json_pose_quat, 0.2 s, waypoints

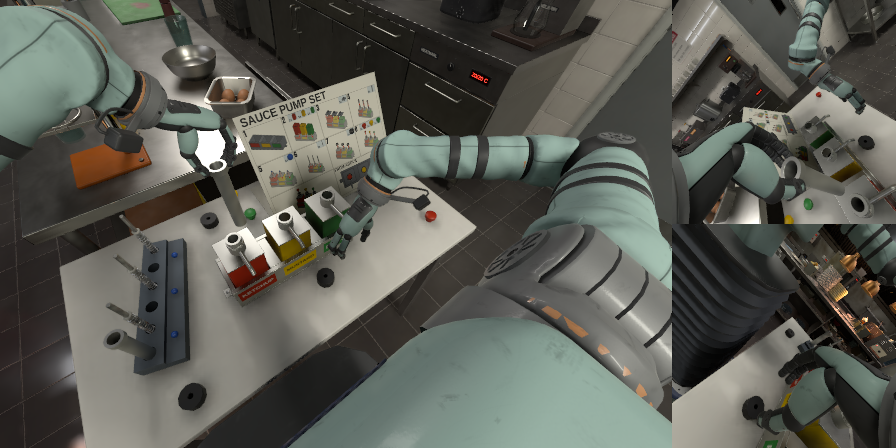R 298 -264 173, -1 0 -100, -6 100 0, 49, tips 13 8 105, 18 70 106, 3 70 105. L 456 -97 360, -1 1 -100, -17 99 1, 24, tips 13 -18 104, 18 -56 105, 3 -55 105. Base. Head -36 51. Camera 77 -47 656, 47 -37 -80, -59 -81 3
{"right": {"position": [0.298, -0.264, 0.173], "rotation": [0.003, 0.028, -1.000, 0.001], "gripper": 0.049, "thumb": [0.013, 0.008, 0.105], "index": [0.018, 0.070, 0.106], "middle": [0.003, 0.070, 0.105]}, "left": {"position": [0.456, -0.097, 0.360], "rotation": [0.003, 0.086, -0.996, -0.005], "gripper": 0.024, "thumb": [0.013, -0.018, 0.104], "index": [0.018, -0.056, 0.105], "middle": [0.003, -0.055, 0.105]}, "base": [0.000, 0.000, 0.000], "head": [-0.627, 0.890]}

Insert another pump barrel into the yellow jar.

{"right": {"thumb": [0.013, 0.009, 0.105], "index": [0.018, 0.069, 0.106]}, "left": {"position": [0.449, -0.144, 0.357], "rotation": [0.000, 0.118, -0.993, -0.003], "gripper": 0.009, "thumb": [0.014, -0.032, 0.101], "index": [0.017, -0.048, 0.103], "middle": [0.003, -0.050, 0.104]}}
